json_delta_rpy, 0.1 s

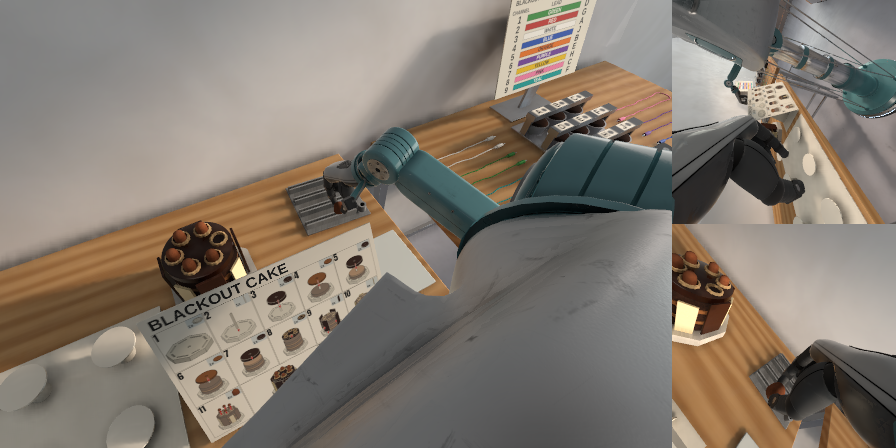R 376 -412 1071, 0 0 -100, 99 -16 0, 6, tips 15 34 124, 16 64 125, 7 44 63. L 289 501 1122, 48 -10 -87, 17 98 -2, 24, tips 15 -20 124, 15 -74 126, 7 -43 74. Base. Head -48 52. Camera 66 -56 1609, 41 -46 -79, -74 -67 0

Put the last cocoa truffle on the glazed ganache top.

{"right": {"position": {"x": 17.9, "y": 15.3, "z": 0.6}, "rotation": {"roll": 0.0, "pitch": 0.1, "yaw": -0.9}, "grip": 0.00}}
